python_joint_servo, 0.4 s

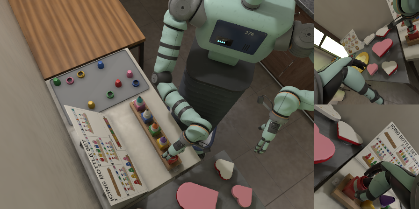R joints 40 8 -38 82 40 -131 133, 507 -86 108, 0 0 -100, 71 -70 0, 45, tips 13 10 104, 17 68 105, 3 68 105. L joints 71 79 -80 143 68 -87 117, 375 212 244, 0 0 -100, -100 0 0, 81, tips 13 10 103, 18 -89 104, 3 -90 105. Torso joints 343. Base. Camera 800 -135 1137, -44 -8 -90, -31 95 7
right.servo_j([0.702, 0.133, -0.670, 1.436, 0.699, -2.287, 2.316])
right.gripper.move(0.045)
right.move_thumb(0.013, 0.010, 0.104)
right.move_index(0.017, 0.068, 0.105)
right.move_middle(0.003, 0.068, 0.105)
left.servo_j([1.247, 1.371, -1.394, 2.498, 1.179, -1.524, 2.042])
left.gripper.move(0.081)
left.move_thumb(0.013, 0.010, 0.103)
left.move_index(0.018, -0.089, 0.104)
left.move_middle(0.003, -0.090, 0.105)
torso.move(0.343)
base.move(0.000, 0.000, 0.000)

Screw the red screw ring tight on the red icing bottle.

right.servo_j([0.751, 0.507, -0.906, 1.676, 0.796, -1.626, 1.571])
right.move_middle(0.003, 0.069, 0.105)
left.servo_j([1.246, 1.373, -1.393, 2.498, 1.179, -1.522, 2.040])
base.move(0.000, 0.000, 0.001)
